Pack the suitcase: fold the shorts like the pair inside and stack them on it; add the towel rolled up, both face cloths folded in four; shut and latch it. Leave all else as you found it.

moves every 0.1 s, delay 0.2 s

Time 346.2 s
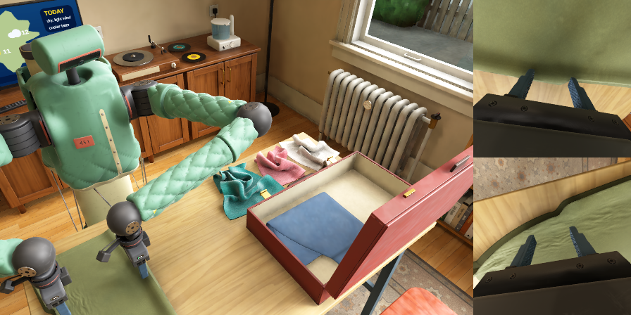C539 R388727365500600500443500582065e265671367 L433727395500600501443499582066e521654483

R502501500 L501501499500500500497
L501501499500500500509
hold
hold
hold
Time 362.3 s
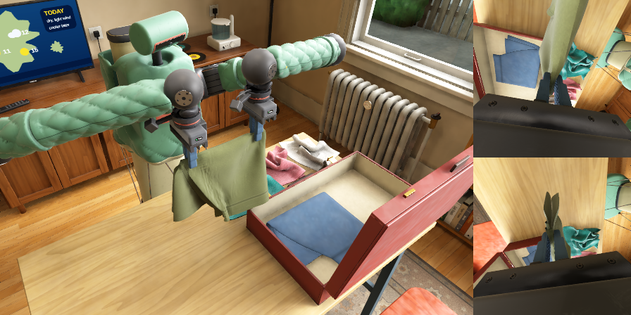C539 R475645419500600500444499583009e357626412 L519645449500600501444500583010e590620547

hold
hold
hold
hold
hold
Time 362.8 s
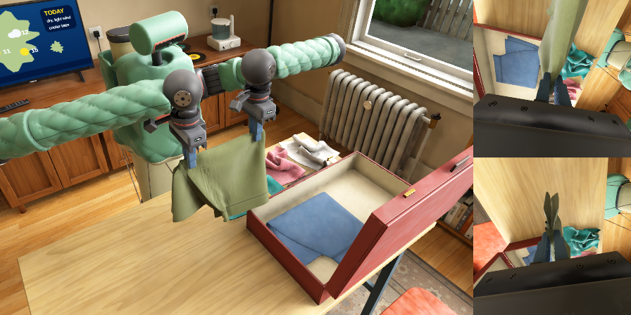C539 R475645419500600500444499583009e357626412 L518645449500600501444500583010e590620547

hold
hold
hold
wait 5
R507500502 L507500502
R514499506 L514499506
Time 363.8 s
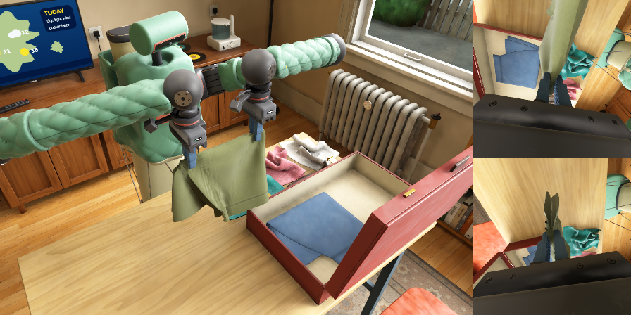C539 R475645419500600500444499583009e357626412 L518645449500600501444500583010e590620547

R522498509499500500500 L522498509499500500500
R527497511 L527498510
R529497511 L529497510e509499522
R528497509499500499500 L529498509500500499500e508498522
R527497508 L528498507499500499500e508500521
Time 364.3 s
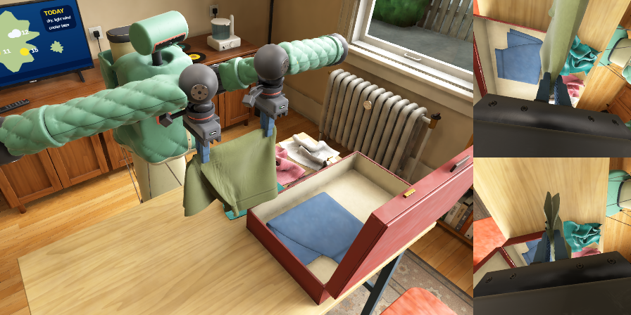C539 R486643424500600500444500583009e368623412 L530643454500600500444500583010e595623555

R527498507 L527498506e508501520
R528498506499500499500 L528498506
R528499505e520489505 L528499505
R527499504e521489506 L528499504499500499500e504493522
R527499503e521491506 L527499503e501486525
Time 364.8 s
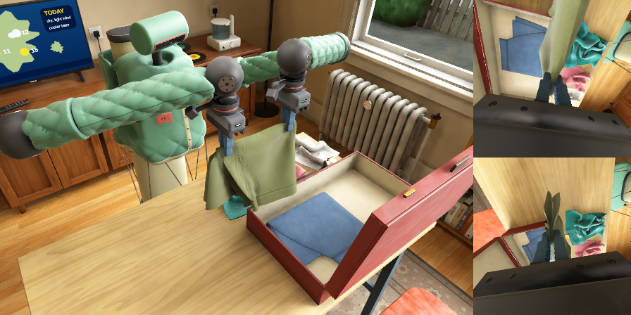C539 R501641428501600498444502583009e381619413 L545641458501600499444502583010e599625563

R527499502499501499500 L527499502499500499500e502491522
R526500501 L526500501e504499516
R526501500499500499500 L526500500e504501514
R526501499 L527501499499500499500e504502513
R525500500499500499500 L526501499e504502513
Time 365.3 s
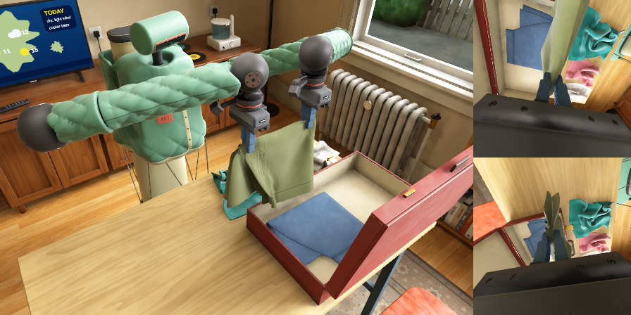C539 R516640430502600497445503583009e395616415 L559641459502600497444503583010e601623571

R524500499 L524500498
R524501497499500499500 L523500497499500499500
R525502496498500499500 L524501496498500499500
R526503495498500498500 L527502495498500499500
R527503495498500498500 L528503494498500498500
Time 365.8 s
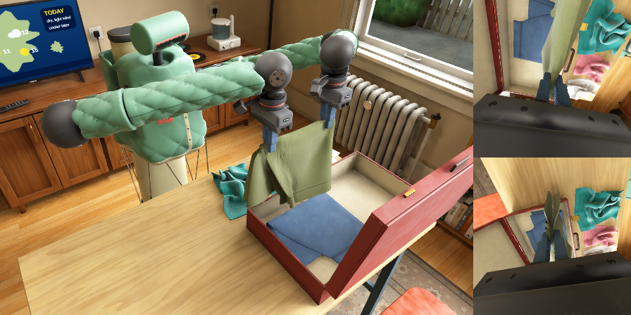C539 R530640429503600495445506583009e408616418 L573640459503600495445506583010e603626575

R528503493497500498500 L528504493498500498500e502500509
R529503491497500498500 L529503492498500498500
R528504490498500498500 L528503490498500498500
R527504489498500498500 L527504488498500498500
R527505487497500498500 L526504487498500498500
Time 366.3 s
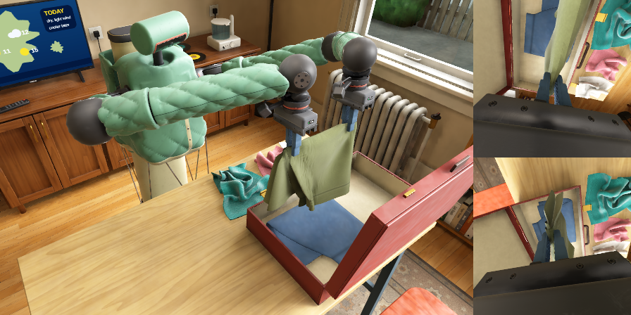C539 R545641426506599491445511583009e421616422 L589642455505599491445511583010e604628575

R526505486497500498500 L525505487497500498500e501500502
R524505485497500498500 L524506485497500498500e500500501
R521506484498500498500 L522505484498500498500e499500497
R518506482498500498500 L518506482498500498500
R516507480 L516507481
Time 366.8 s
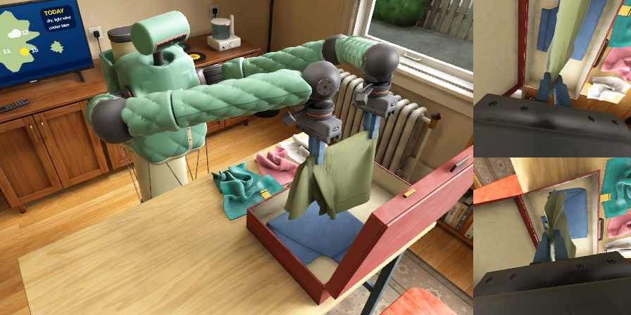C539 R559644419508599487445516582009e433619425 L603644448508599487445516582010e603630572

R516509479498500499500 L516509479499500498500
R517512478498500499500 L516511477
R517515477e513503505 L517515477499500499500e498503490
R516518478499500499500 L516517478498499499500e499503492
R514518480498500499500 L514518480e499504493
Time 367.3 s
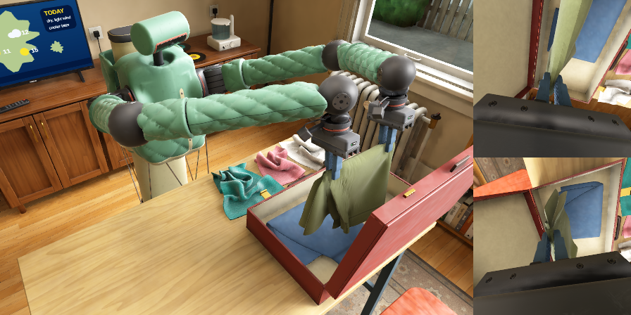C539 R568649408510598485445518582009e442622428 L612649437510598485445518582010e602632563

R511519483 L511519484499500499500
R508520487499500499500 L508520487
R505522490 L506522490
R503525492 L503525492
R503529493 L503529494
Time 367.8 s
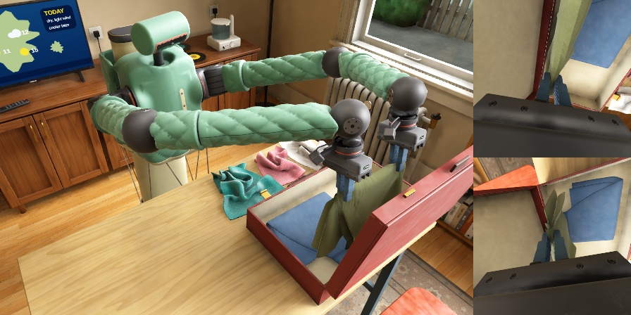C539 R574659400511598483445520581009e446628428 L618659429511598483445520581010e602637558

R502529496 L502529496
R500528499 L500528499
R496528503 L496527503
R494527506 L494527506
R493526508 L493526508
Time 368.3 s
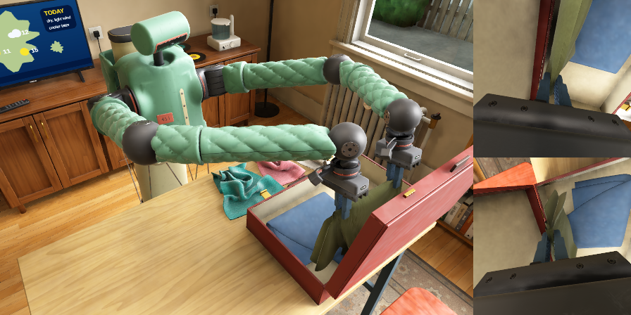C539 R574674400511598483446521581009e445635424 L618674429511598483445521581010e604644560

R492525510 L492525510
R491523512 L491523512500500500500
R490521513 L490521513
R489519514e486497494 L489519515
R488518516 L488518516
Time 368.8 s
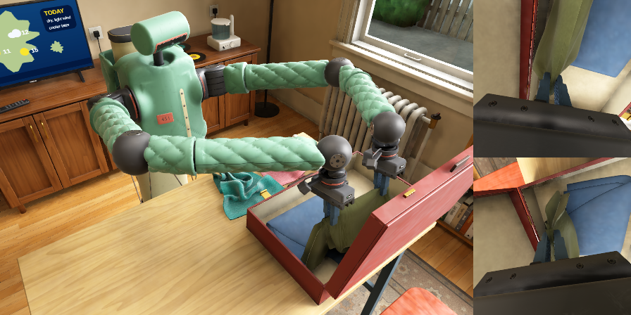C539 R570686406511598482446521581009e439639419 L613686435512598482445521581010e608651567

R489513514 L489514514
R492510510 L491510510
R496506504 L496505504e502498512
Le501497508
R500502499
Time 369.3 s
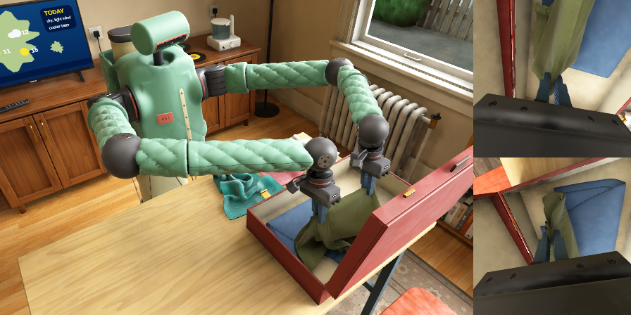C539 R565692413511598482445521581009e434639417 L609692442512598482445521581010e611653574

hold
R500501499
hold
L499502498
hold
L499502498
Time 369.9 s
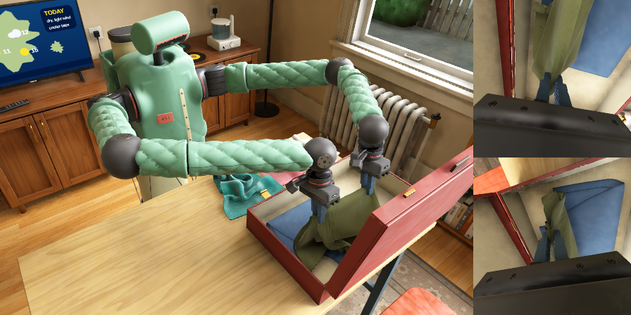C539 R565692413511598483445521581009e434639417 L609692442511598482445521581010e611653574

hold
hold
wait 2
R498503501 L498502502
R495505505 L495504506
R492507509 L492506509501500501500
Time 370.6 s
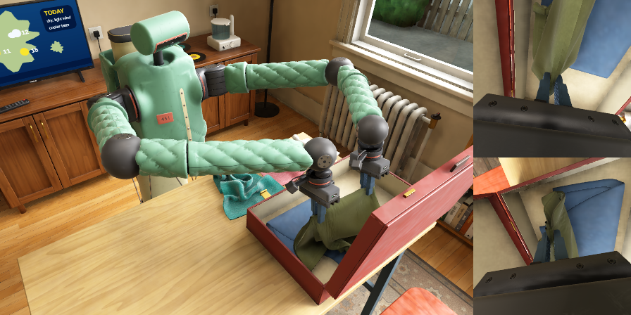C539 R565692414511598483445520581009e434639417 L608693443511598483445521581010e611653575

R490508512501500500500 L490508511
R489509512 L490508512501500501500e503500517
R489510512502500501500 L490508513e502497516
R490510512 L490509513502500501500
R490510512 L490510513
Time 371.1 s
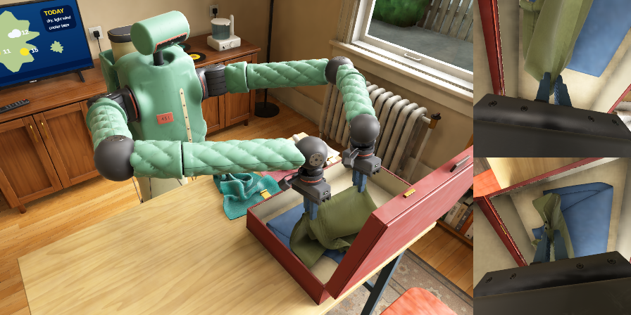C539 R559696420511598484445519582009e429640415 L603696450510598484445519581010e612654581

R490510512501500500500 L491510512
R490511513 L490510513501501501500
R491510513502500501500 L490510513502500501500
R490511513503500502500 L490510513503500502500
R490511512503500502500 L490510512504500502500
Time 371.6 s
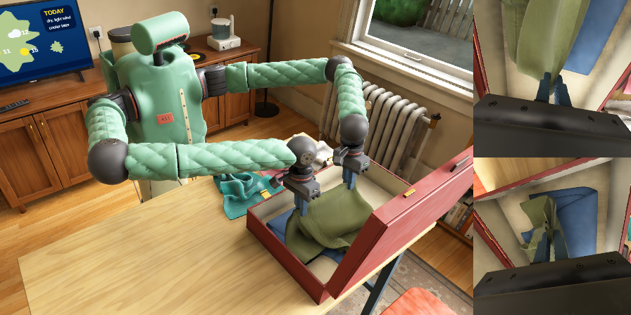C539 R554701428510598486445517582009e426641413 L598701458509599486445517582010e613656587

R490512512503500502500 L491511512504500502500
R490512512504500503500e497498499 L490512513503500502500e501500513
R491512513504500503500 L490512513503500502500
R491512513503500502500 L491511513503500502500
R491512512503500502500 L491512512503500503500
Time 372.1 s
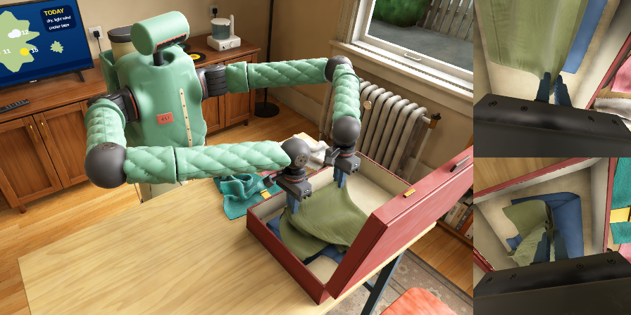C539 R549706436505600492445510583009e424643412 L593706465506599492445510583010e614658591

R493510509503500502500 L493510509503500502500
R495508506502500501500 L495508506
R497505503 L497505503502500501500
L499502500501500501500
hold
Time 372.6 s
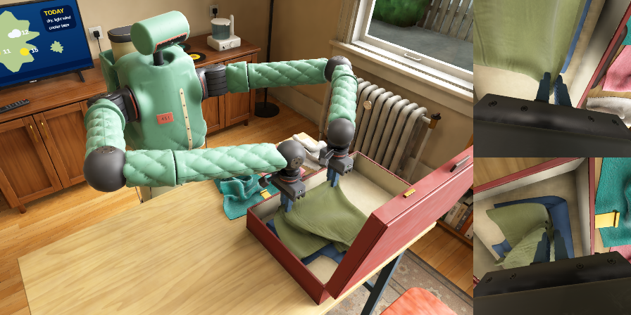C539 R546710441503600495444506583009e423646411 L589710470503600496444505583010e614660593

hold
R498504500501500501500 L499504501501500500500
R497507502502500501500 L497508502501500501500
R496511504502500501500 L496511504502500501500
R495513505503500502500 L496513505503500502500
R496515504503501502500 L496515504e500500506
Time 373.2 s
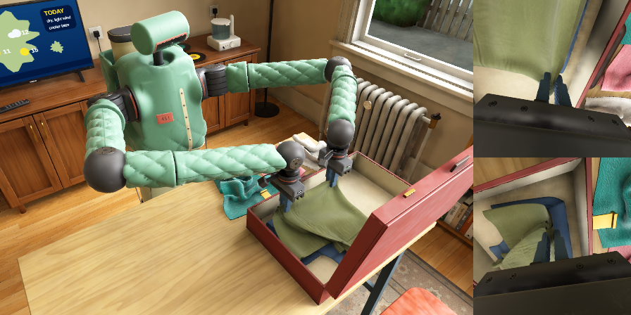C539 R545712442502600497444504583009e423647411 L589712471502600497444504583010e615661593

R497515503 L496516503502500501500
R497516503501500501500 L497516503
R497516502 L498516502
R498515501 L499514501
R499510500 L499510500
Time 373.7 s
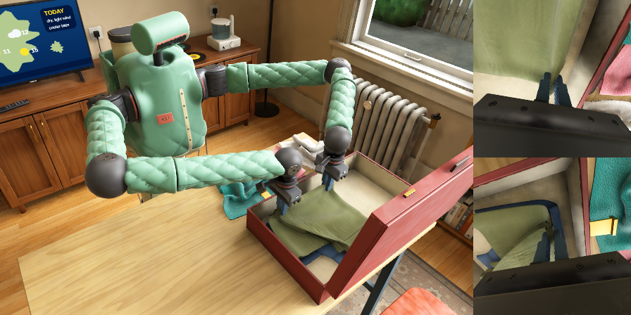C539 R543719444500600500445500583009e424652410 L587720474500600500444500583010e615663594

R499506500 L499506499
R500503499
hold
hold
R500502498500500500510 L501502498500500500510
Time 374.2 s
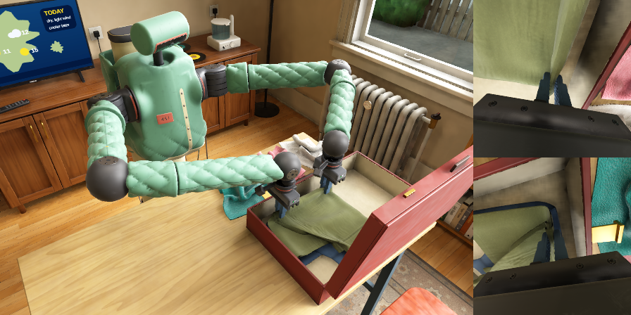C539 R543722445500600500445500583009e424653410 L586723474500600500444500583010e615664594

R500502498500500500525 L501502497500500500524
R501501498 L501501497
R501500498501500500514 L501499497500500500509
R501494498e500489502 L501493497
R500486497500500500504 L500486498500500500505
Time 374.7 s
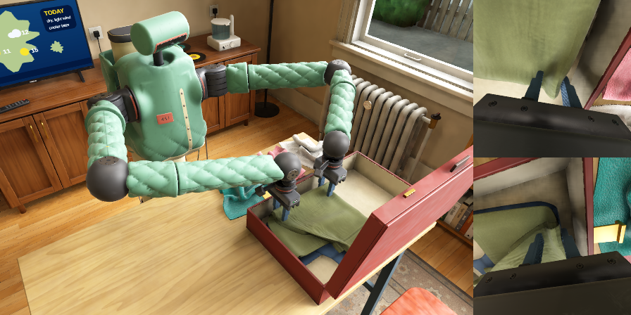C539 R543722444500600500445500583043e424653410 L587723474500600500444500583043e615664594

R500473498 L500474498
R500465498500499500504 L500465498500500500504
R500464498500498500500 L500463498501498500500e498483504
R499468498500495500500 L500467498501495500506e498483504
R492476499500490500500 L499473498500490500500e498486505
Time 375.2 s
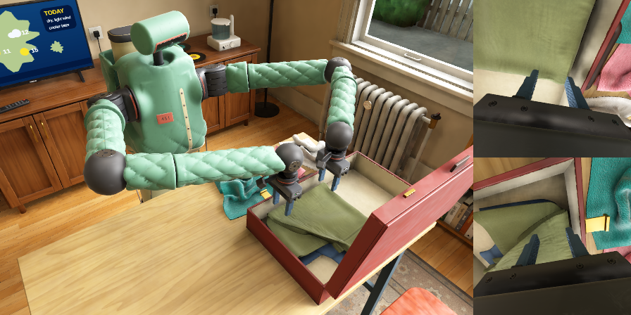C539 R543709444500600500444500583051e423645411 L587709473500600500444500583052e614658593

R485479501500486500504 L497476499500486500506e498487505
R476482503500485500500 L493477499500484500500e498487504
R470483504501484500500 L491478498500484500506
R464484505501484500500 L490480498501484500500
R462486507500484500504 L490481498501484500506
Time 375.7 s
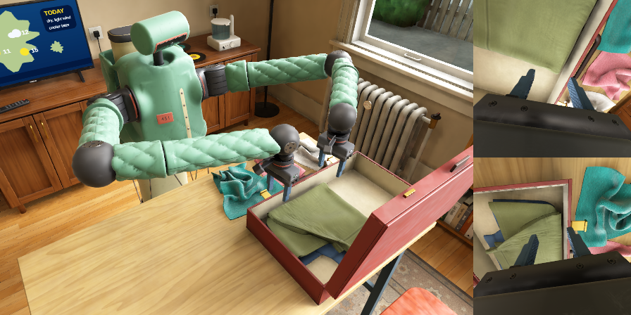C539 R535696445500600500427500568055e413640409 L585694473500600500427500568070e613652593

R463488508500484500500 L490483499500485500500
R464490509501484501500 L490485499500484500506
R466492510501484501500e472493498 L490486498500484500500
R470493511500484500504 L491488497500484500503e497487502
R472494512500484500500 L491489498500484500500e497487503
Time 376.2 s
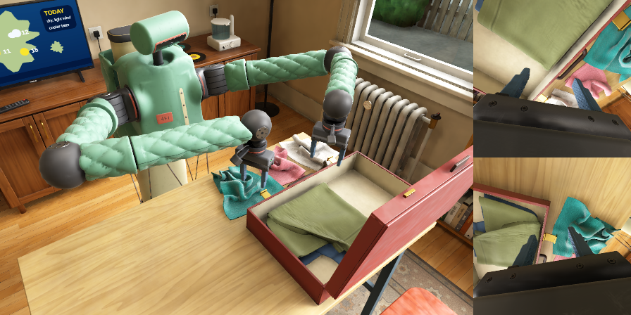C539 R515688450500600500410500543059e396638407 L580683473500600500410500543082e612647591

R474495513501484501503 L490489498500484500504e497488502
R474495513501484501500 L490490497500484501500
R474495513500484500500 L490489496500484501504
R474496514500485500500 L490490497501485500500
R475496515501485501505 L490491497501485500504
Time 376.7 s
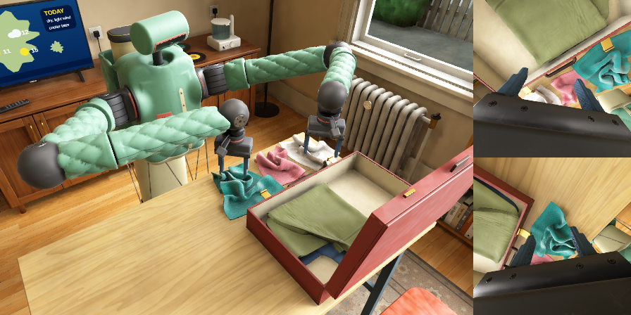C539 R500684458501600500401501513066e385639406 L574676473500600500401500513093e610642589

R475497516501484501500e484495501 L489491497500484500500
R475497516500484500500 L489491496500484500504
R475497516500484500500 L489492496500484500500
R474498517500484501505 L489493496500484500504e496487501
R475498519501484501500 L489495496500484500500e495486501
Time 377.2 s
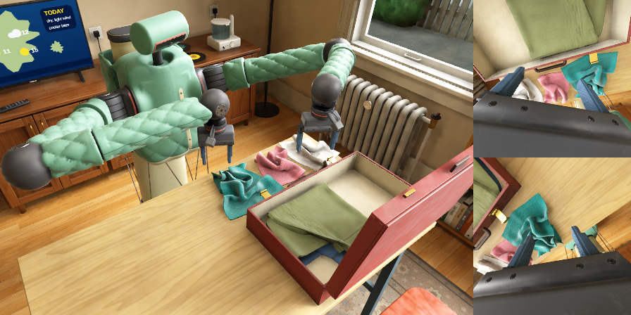C539 R486681468501600500401501483071e377639405 L569671472500600500401500483101e609637586

R476498520501484500503 L488496496500484500504
R477500520500484500500e490496501 L488496495500484500500
R478500519500485500500e493495502 L489497495501485500500
R482500517501488501500e495494502 L491499496500488500500
R488502512501491501500 L493500497500492500500
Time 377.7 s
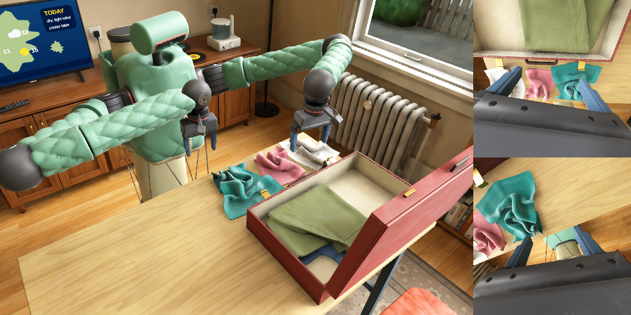C539 R473679479501600499411500454079e372640406 L562667470500600500411500454109e607632583

R495502506 L496501498500496500500
L499502498
hold
hold
L500501499
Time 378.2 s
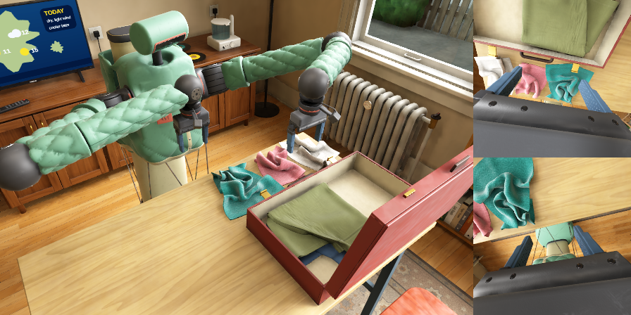C539 R469679484500600500417500444079e371639406 L560667469500600500417500445109e606631583

R500498499e499492501 L500498499e500494505
R500493499e499487501 L500493499e500489505
R500488498e499481501 L500488498e500483505
R500483498e499477501 L500483498e500478505
R500478499e499473502 L500478499e499476505
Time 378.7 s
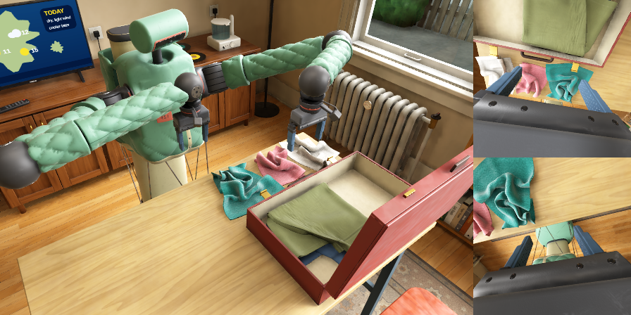C539 R469676484500600500417500445079e371636406 L560663470500600500417500445109e606627583

R500476499e499473502 L500476499e499477505
R500478499e500475502 L500479498e499477504
R500481498e500476501 L500482498e500478505
R500482498e500475501 L500482498e500477505
R500481498e499474501 L500481498e500476505
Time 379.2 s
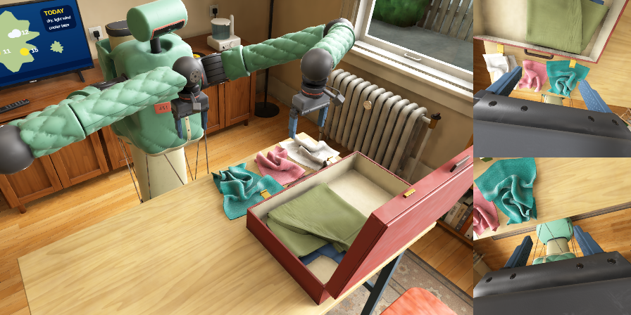C539 R468663484500600500417500445079e371624406 L560650470500600500417500445109e606616582

R500479499e500473502 L500479499e500476505
R500479499e500473502 L500478499e500476506
R500482499e500474501 L500481499e500476506
R500481498e499474501 L500481498e500476505
R500480498e499474502 L500481498e500476505
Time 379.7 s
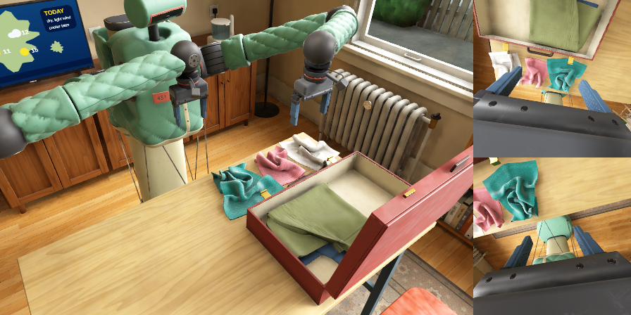C539 R468651484500600500417500445079e371612406 L560638470500600500417500445109e606604583

R500479498e500473502 L500479498e499476505
R500480499e500474502 L500480498e500476506
R500481499e500474501 L500481498e500477506
R501481499e500474501 L500481499e500476506
R501481498e500474501 L500481499e500476506
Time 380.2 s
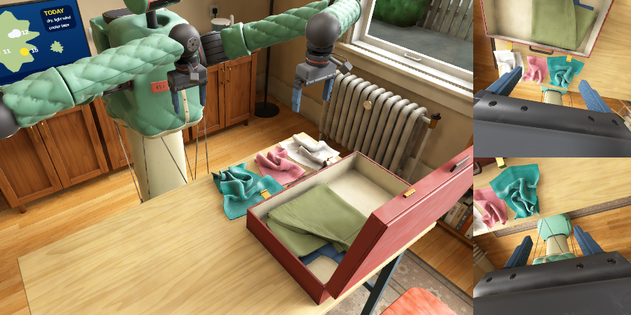C539 R468639484500600500417500445079e371601406 L560627470500600500417500445109e606592582

R500485498e499476501 L500485498e500478506
R500489498e499479501 L500489498e501482506
R500496499 L500496498e501490506
hold
hold
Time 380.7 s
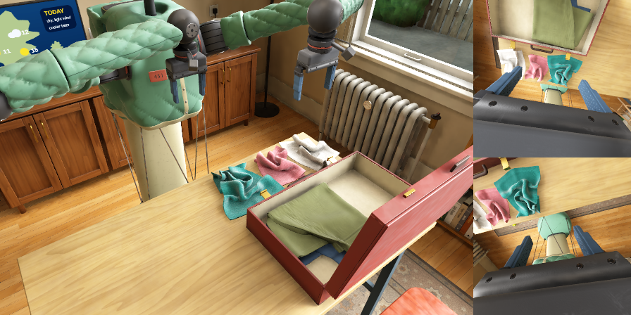C539 R468632484500600500417500445079e371592406 L560619470500600500417500445109e606583582

R500500498
L500500499
hold
B498497500
B492488500
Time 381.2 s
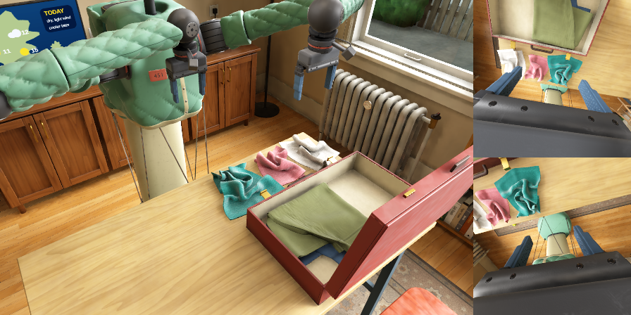C539 R468632484500600500417500445079e371592406 L560619470500600500417500445109e606583582

B485477500
B478466500
B473458500
B469451500
B468450500
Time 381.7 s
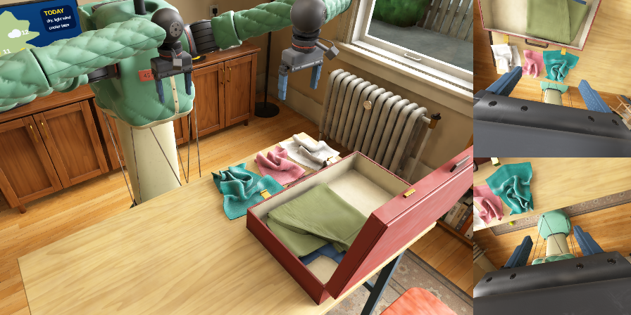C539 R451631484500600500417500445079e352592405 L542619469500600500417500445109e589583581

B469452499
B471455499
B476462500
B482471500
B489482499
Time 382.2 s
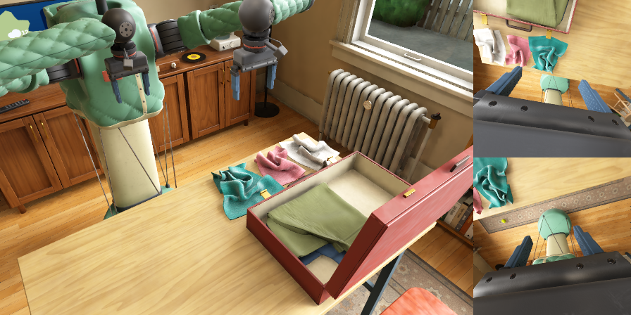C539 R421632483500600500417500445079e325592404 L512619468501600500417500445109e560584581

hold
hold
hold
hold
L495498499500500500500
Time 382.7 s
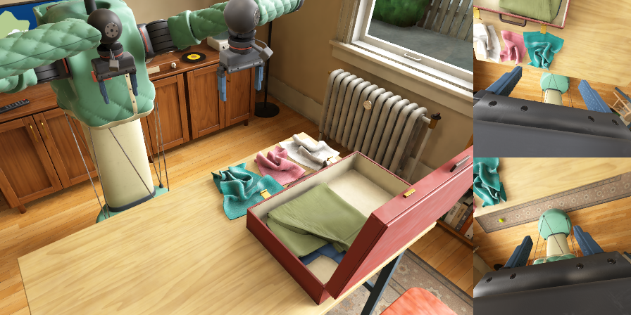C539 R417632482500600500417500445079e319592404 L509620468500600500417500445109e554584581

hold
hold
hold
hold
hold
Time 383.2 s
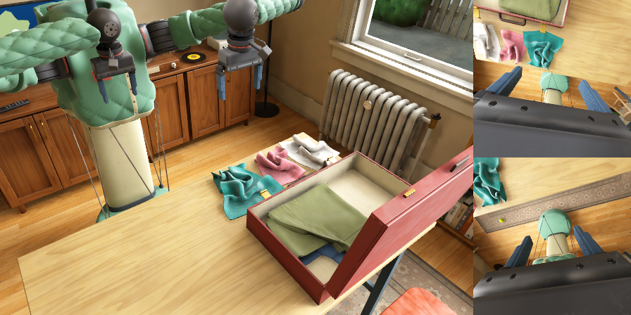C539 R416632482500600500417500445079e319592404 L507619468500600500417500445109e554583581

R509507497500503500500 L503503502500503500500
R519514495500507500496 L505504507500506500494
R531522492500511500500 L509506511500509500500
R539527491500515500495 L512508513500512500493
R542529490500516500500e534501501 L513509514500513500500
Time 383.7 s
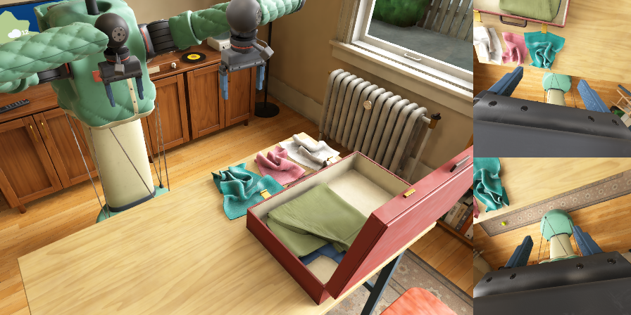C539 R424637481500600500412500453075e326594404 L510620471500600500412500452103e556586584

R541529490500516500496e531500501 L512510514501513500494
R539529490500516499500 L511510514501513500500
R537529490500516499497 L511510514500513500495
R535529490500516499500 L511510513500512500500
R534529491500516499497 L511511512500512500495
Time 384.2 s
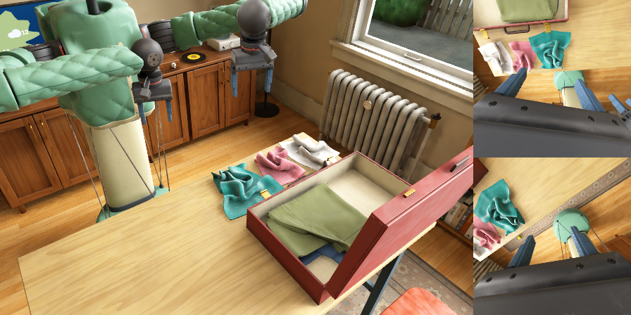C539 R446652476499600500402499482066e344598403 L517625480500600500403500475087e559592594

R534529490499516500500 L512513512501513500500e502507523
R533528490499516500497e528503505 L513513511501513500495
R531528491500516499500e525504505 L512513510500513500500
R528528491500516499497 L512513510500513500495
R526528491500515499500 L512513510500513500500
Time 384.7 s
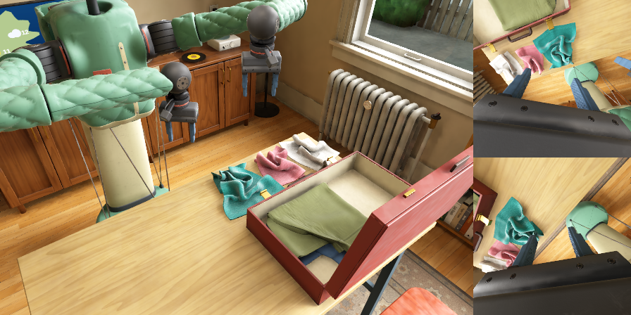C539 R465667471499600500401499513060e359604405 L524631487500600500400500500077e560597603

R526529491500516499500 L512514509500513500496
R525529491500515499500 L513515508501514500500
R523528491500514500496 L513515507501515500496
R521527492500514500500 L513515507500515500500
R521528492500513499500 L512517508500516500496
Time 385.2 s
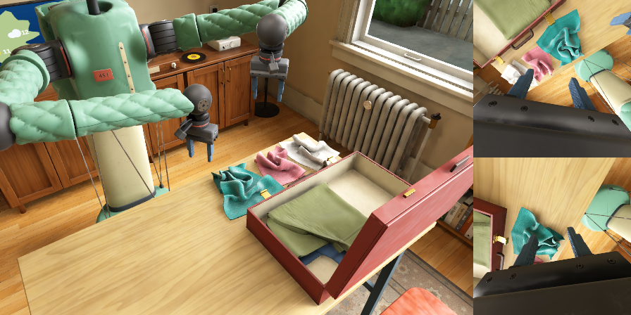C539 R478682467499600500408499540053e370612406 L531638493500600500403499526064e562603610

R520527492500512499500e517506506 L512517508500516500500e499507520
R519528492500513500497e517505506 L512518507500517499496
R519526493499513500500e517508506 L512519506500517499500
R518528492499513500500 L512520507500517500495
R517527493500513499500 L512521506500516500500
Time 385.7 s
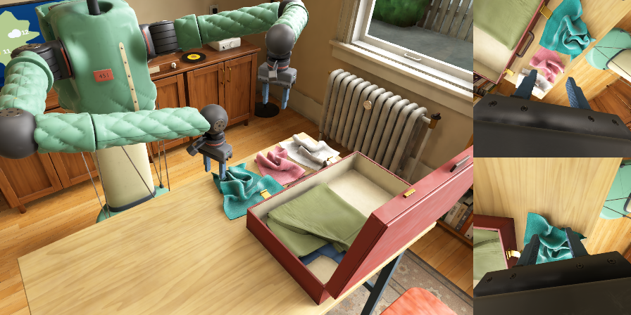C539 R489696464499600500421499562050e379619409 L538647498500600500416500554056e562608617

R515526493500513499496 L511521506500516500496
R514527493500513499500 L511522506500517500500
R512526493500512500500 L511521506500516500500
R509522494500510500500 L509518505500513500500
R506516496500507499500 L506513503500509500500
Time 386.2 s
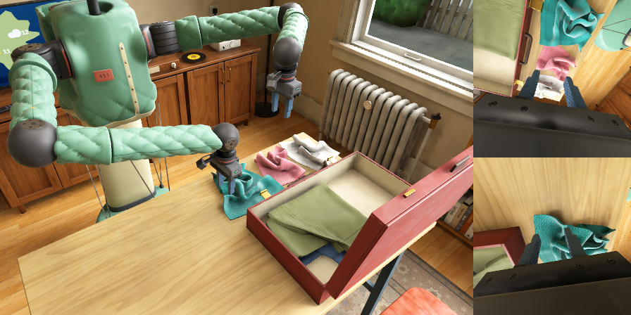C539 R497710460499600500439500579046e386628411 L544658502500600500437500578047e562615623

R503509497500504499500 L502507500500505500500
L500503499
hold
hold
hold
